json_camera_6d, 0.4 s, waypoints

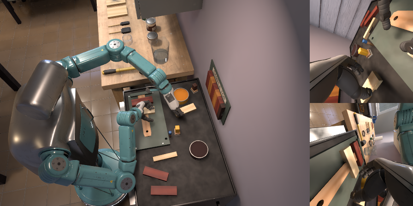R -21 58 1255, 64 37 68, -7 -85 53, 53, tips 15 13 124, 21 82 125, 4 81 125. L 124 31 1274, 43 34 83, -37 -77 51, 53, tips 15 -13 124, 21 -81 125, 5 -81 125. Base. Camera 2126, -7 -52 -85
{"right": {"position": [-0.021, 0.058, 1.255], "rotation": [-0.767, 0.386, 0.512, -0.073, -0.847, 0.527], "gripper": 0.053, "thumb": [0.015, 0.013, 0.124], "index": [0.021, 0.082, 0.125], "middle": [0.004, 0.081, 0.125]}, "left": {"position": [0.124, 0.031, 1.274], "rotation": [-0.822, 0.531, 0.207, -0.372, -0.775, 0.512], "gripper": 0.053, "thumb": [0.015, -0.013, 0.124], "index": [0.021, -0.081, 0.125], "middle": [0.005, -0.081, 0.125]}, "base": [0.000, 0.000, 0.000]}

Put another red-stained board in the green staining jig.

{"right": {"position": [0.005, 0.186, 1.174], "rotation": [-0.765, 0.256, 0.591, 0.115, -0.849, 0.516], "gripper": 0.053, "thumb": [0.015, 0.013, 0.124], "index": [0.021, 0.081, 0.125], "middle": [0.004, 0.081, 0.125]}, "left": {"position": [0.124, 0.031, 1.274], "rotation": [-0.822, 0.531, 0.207, -0.372, -0.775, 0.511], "gripper": 0.053, "thumb": [0.015, -0.013, 0.124], "index": [0.021, -0.081, 0.125], "middle": [0.005, -0.081, 0.125]}, "base": [0.000, 0.000, 0.000]}
